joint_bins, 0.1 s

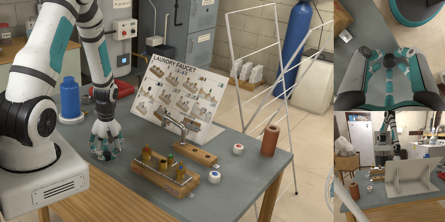R joints -34 33 127 0 19 -72, 391 226 877, 0 0 -100, -28 96 0, 47, tips 0 -31 147, 30 -10 146, 19 26 147, -18 26 147, -30 -10 147. Torso joints 756. Base. Camera -124 -728 1609, 57 69 -45, 79 -61 6

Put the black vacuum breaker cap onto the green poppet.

128 128 128 128 128 128 61 128 129 128 127 129 128 127 127 128 129 127 128 129 128 128 128 128 128 128
